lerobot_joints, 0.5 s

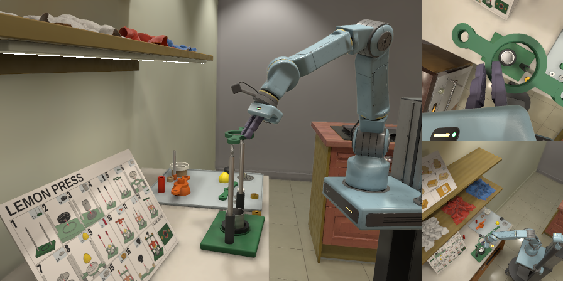R joints -57 25 -36 96 13 34 163, 582 296 317, 53 21 -82, 36 -93 -1, 10. Torso joints 596. Base. Camera 733 1178 495, -6 -97 -22, -100 6 1
{"j1.pos": -57.1, "j2.pos": 24.9, "j3.pos": -35.8, "j4.pos": 96.0, "j5.pos": 13.1, "j6.pos": 33.9, "j7.pos": 162.6, "grip.pos": 14, "t1.pos": 595.9, "forward.pos": 0.0, "left.pos": 0.0, "turn_left.pos": 0.0}

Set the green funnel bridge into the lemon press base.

{"j1.pos": -57.6, "j2.pos": 25.9, "j3.pos": -37.2, "j4.pos": 97.0, "j5.pos": 16.9, "j6.pos": 32.5, "j7.pos": 159.8, "grip.pos": 10, "t1.pos": 595.6, "forward.pos": 0.0, "left.pos": 0.0, "turn_left.pos": 0.0}
